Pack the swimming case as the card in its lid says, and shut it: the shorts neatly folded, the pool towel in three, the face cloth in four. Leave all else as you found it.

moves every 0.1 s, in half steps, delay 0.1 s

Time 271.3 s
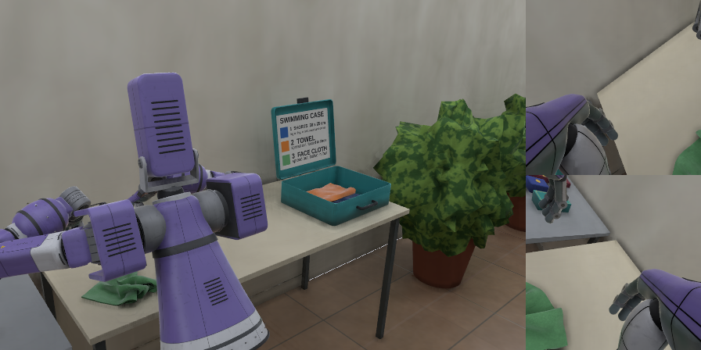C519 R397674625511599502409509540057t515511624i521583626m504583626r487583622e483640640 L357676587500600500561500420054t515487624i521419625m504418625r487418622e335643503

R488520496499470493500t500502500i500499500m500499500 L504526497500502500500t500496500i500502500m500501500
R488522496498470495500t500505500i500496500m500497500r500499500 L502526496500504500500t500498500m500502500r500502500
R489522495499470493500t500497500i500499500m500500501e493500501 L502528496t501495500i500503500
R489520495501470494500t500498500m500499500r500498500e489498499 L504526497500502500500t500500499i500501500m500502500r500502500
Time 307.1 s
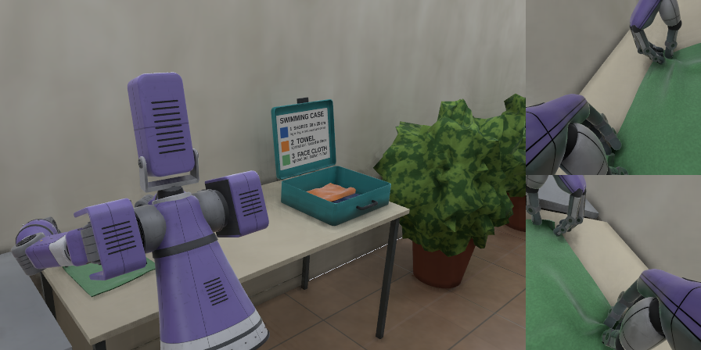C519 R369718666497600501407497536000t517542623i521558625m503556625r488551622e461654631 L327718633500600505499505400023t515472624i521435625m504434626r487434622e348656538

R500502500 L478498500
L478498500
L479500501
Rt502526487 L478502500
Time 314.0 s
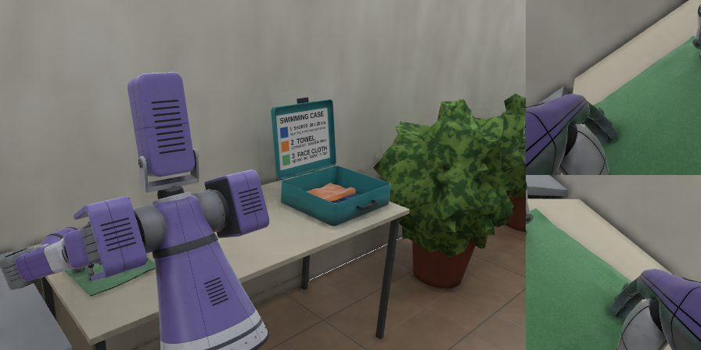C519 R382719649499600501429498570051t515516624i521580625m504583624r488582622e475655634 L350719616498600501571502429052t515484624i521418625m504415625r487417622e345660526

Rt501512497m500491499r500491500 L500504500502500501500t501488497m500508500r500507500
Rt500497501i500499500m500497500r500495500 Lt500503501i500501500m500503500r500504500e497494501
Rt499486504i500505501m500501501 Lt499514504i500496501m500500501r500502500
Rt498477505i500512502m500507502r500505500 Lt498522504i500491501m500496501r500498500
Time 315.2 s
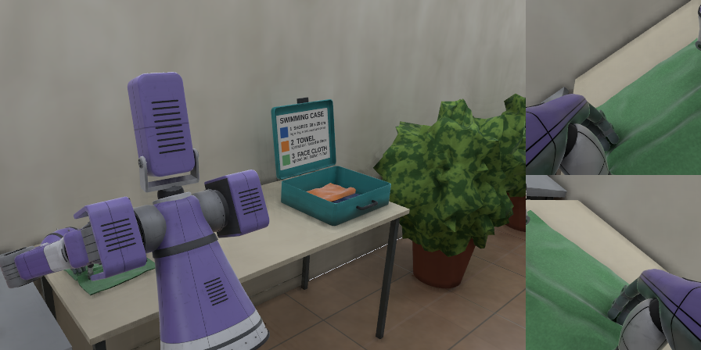C519 R382719649498600502429497570041t515518625i521574625m504575626r488573622e475655634 L350719616498600502571503429041t515482625i521425625m504427625r487426622e345659526

Rt503531490i500484496m500491498 Lt503470490i500517496m500509498r500502500
Rt502522492i500487496m500491498r500497500 Lt502478492i500513496m500509498r500504500
Rt501513495i499489497m500493499r500495500 Lt501488496i500510498m500507499r500506500
Rt501511496m500494499r500495500 L500500500502500501500t501490497r500506500
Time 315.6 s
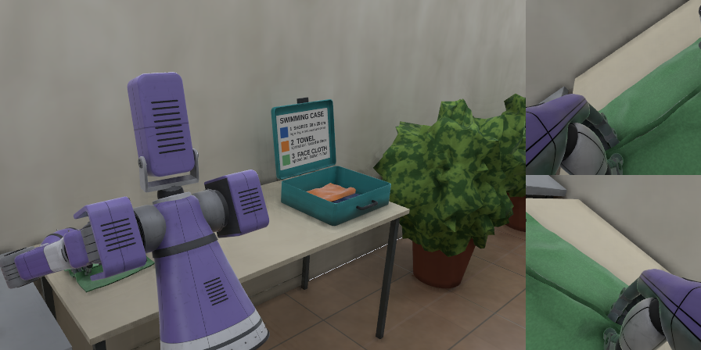C519 R382719650498600502429497570006t517543619i521563623m504566623r488569622e475656634 L350719616498600502571503429006t517457619i521438623m504435623r487431622e345660526

Rt501512495i500488497m500494499r500495500 Lt501489496m500506499r500505500
R500502500t501512496i500488497r500496500 Lt501490496i499510497m500506499r500504500
Rt501513495i500487497m500494499 L500502500t500491497i499509497m500506499r500504500
Rt501514494i499487496r500497500
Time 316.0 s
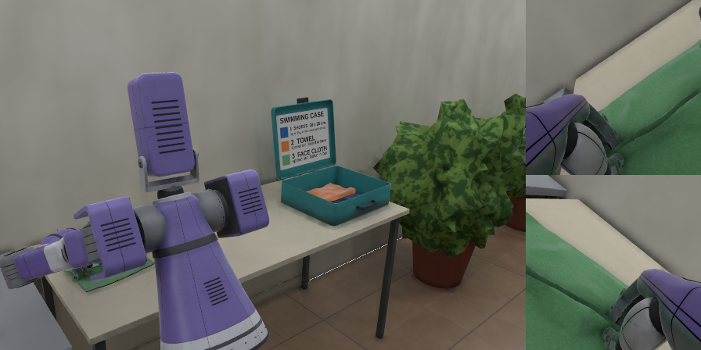C519 R382719649498600502429497570005t517543620i521562624m504563623r488563622e475656634 L350719616497600503571504430004t517457620i521438624m504437624r487438622e345660526

R500502500500500500500t501516493i499485495m501493498r500497500 Lt501487495i500512496m501507498
Rt501517493i499484495m501492498r500497500 Lt502483492i500515495m501508497r500502500
Rt501518492 Lt502482492
R500504500500500500500t501519491i500483494m500491497r500498500 Li499515495m500509497
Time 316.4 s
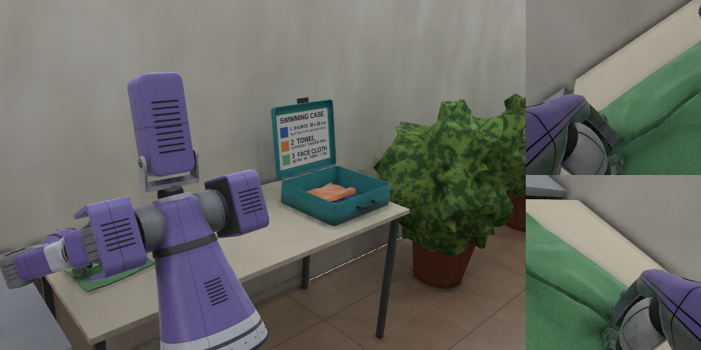C519 R382719649498600503429496570004t517543621i520562625m504562625r488559622e475655634 L350719616497600503571504430004t517457620i522439624m505438624r487441622e345660526

Rt502520491i500482494r500498500 Lt502481491i499516494r500502500
R500504500500500500500t502520490 Lt502481491m500510497
Ri500482493m501491496r500498500 Lt502480491i499517494r500502499
R503504499500500500500t502521490m501490497
Rr500498499 Lr500502499
R500504500i499482493 Lt502479490i498518493m500510496
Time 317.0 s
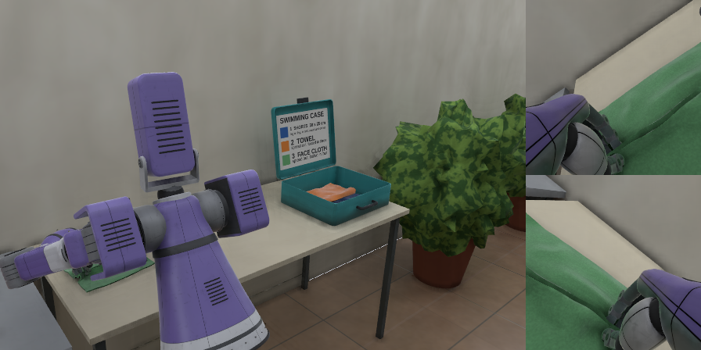C519 R382719649497600503429496570003t518543621i522561625m504561625r487557622e475656634 L350719616497600503571504429003t517457621i522439625m504439625r487443621e345660526

Rt501522490i498481493m500490496r500498499
Rt501522489 Lr501502500
Rt501523489r500498500 Lm501510496
Rm501490496
Lt502478490r500501500
Ri500480492
Lm501511496
R500504500 L500502500t502478489i500519493
R500494500 L500494500r500502500
R502484501e501486507 L500482500m500511495
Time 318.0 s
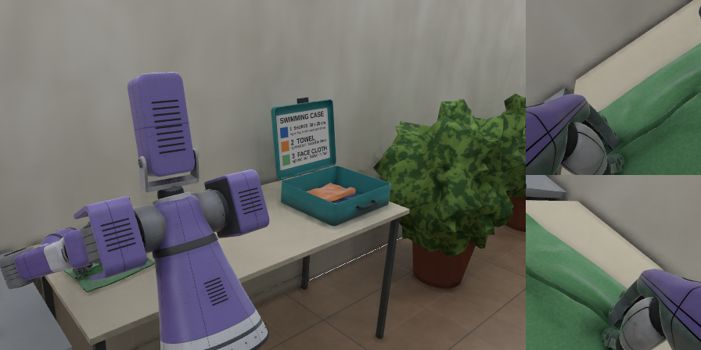C519 R382719649497600503429496570003t517543622i520561626m504561625r487556622e475656634 L350719616497600503571504429003t517457621i521438625m504439626r487444622e345660526

R502474501m500489495 L500474500m500512495
R502468501r500498500 L499470502t501477489i497519493
R504458502500502500500 L500460504500502500500
R505450503498504499500 L503450508498504499500i498520492r500501499
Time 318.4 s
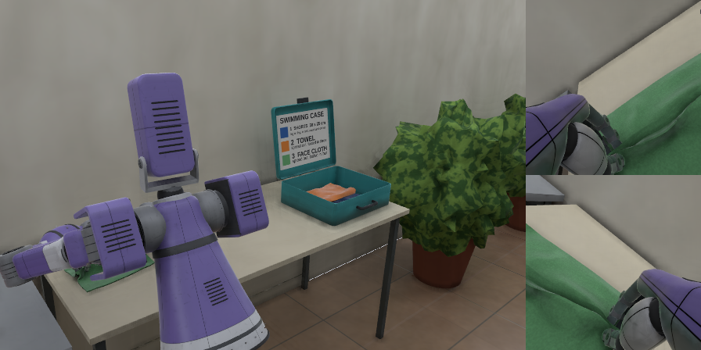C519 R383714649497600503429496570003t517543622i520561626m504560626r487555622e476653636 L350714616497600503571504429003t517457622i522439626m504440626r487446622e343658525

R507442504498506499500 L501440512498506499500t502476488m501512495
R510442503498506499500 L502442510498506499500r500501500
R510442503497506496500e504466509 L502442510498506499500i498520492r500501500e492468512
R509442505497506496500e502464510 L502444510498506499500e492466512
